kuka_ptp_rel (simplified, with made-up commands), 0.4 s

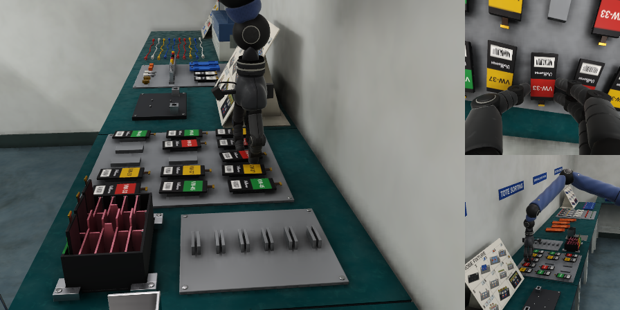R joints 112 21 -127 93 -59 18 75, 836 -95 23, 1 2 -100, 7 100 2, 44, tips 0 -34 177, 15 32 178, -15 32 178. Torso joints 592. Camera 535 -1006 416, 25 89 -39, 96 -27 0

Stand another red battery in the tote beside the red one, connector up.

GRIP(26.9)
SET_thumb({thumb_x 0.0, thumb_y 8.3, thumb_z -2.9})
SET_index({index_x 0.0, index_y -6.0, index_z -1.8})
SET_middle({middle_x 0.0, middle_y -5.9, middle_z -2.0})
